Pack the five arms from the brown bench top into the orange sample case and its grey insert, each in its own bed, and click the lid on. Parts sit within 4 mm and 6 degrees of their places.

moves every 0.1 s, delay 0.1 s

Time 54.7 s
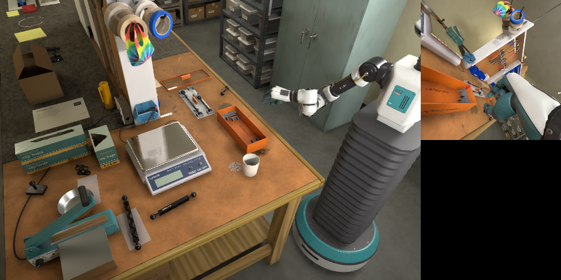C544 R574733559452576543418443509005t515532624i516561625m506543574r490540566l478539559e663749586

B524568477
B523566478
B522563479
B521559481
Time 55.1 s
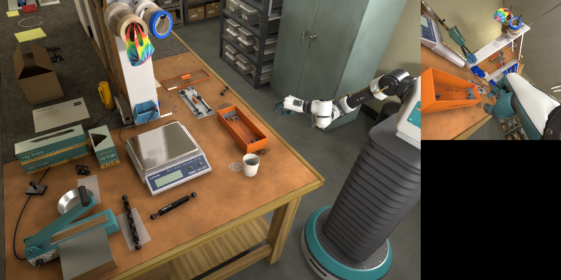C544 R586733539455576547419443514005t515532624i516561625m506543574r490540566l478539559e677749561

R500499500500499500500 B519556482
B517551483
B515545485
B513538487
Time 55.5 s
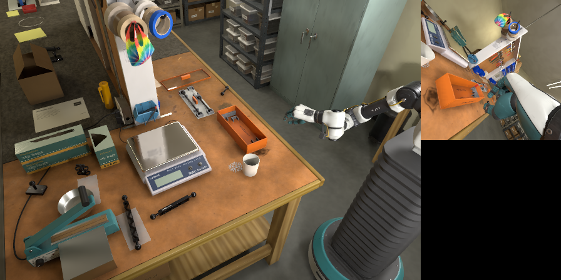C544 R594733523457576549420443517005t515532624i516561625m506543574r490540566l478539559e686748543

B511531490
B509525492
B506518494
B503510496
